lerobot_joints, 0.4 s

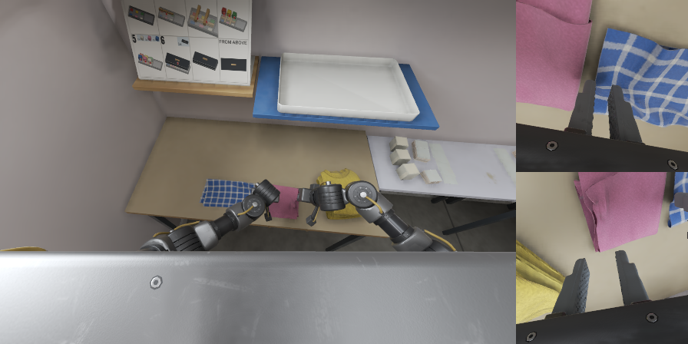R joints 10 29 -36 109 -56 -65 107, 423 -186 890, 38 14 -91, 10 98 19, 30. L joints 17 -5 -57 67 14 -70 37, 460 -27 803, 33 1 -94, 10 99 4, 16. Torso joints 941. Base. Head 0 60. Camera 117 0 1620, 50 0 -87, 0 -100 0
{"right_j1.pos": 10.3, "right_j2.pos": 29.1, "right_j3.pos": -36.1, "right_j4.pos": 109.0, "right_j5.pos": -55.7, "right_j6.pos": -65.0, "right_j7.pos": 107.3, "right_grip.pos": 27, "left_j1.pos": 17.1, "left_j2.pos": -5.2, "left_j3.pos": -56.7, "left_j4.pos": 67.0, "left_j5.pos": 14.2, "left_j6.pos": -70.0, "left_j7.pos": 36.9, "left_grip.pos": 14, "t1.pos": 941.4, "forward.pos": 0.0, "left.pos": 0.0, "turn_left.pos": 0.0, "pan.pos": 0.1, "tilt.pos": 60.0}

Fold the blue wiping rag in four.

{"right_j1.pos": 10.3, "right_j2.pos": 29.2, "right_j3.pos": -36.1, "right_j4.pos": 109.0, "right_j5.pos": -55.7, "right_j6.pos": -65.0, "right_j7.pos": 107.3, "right_grip.pos": 27, "left_j1.pos": 14.0, "left_j2.pos": 1.6, "left_j3.pos": -52.4, "left_j4.pos": 80.9, "left_j5.pos": 12.7, "left_j6.pos": -75.2, "left_j7.pos": 34.0, "left_grip.pos": 14, "t1.pos": 941.4, "forward.pos": 0.1, "left.pos": 0.0, "turn_left.pos": 0.0, "pan.pos": 0.1, "tilt.pos": 60.0}
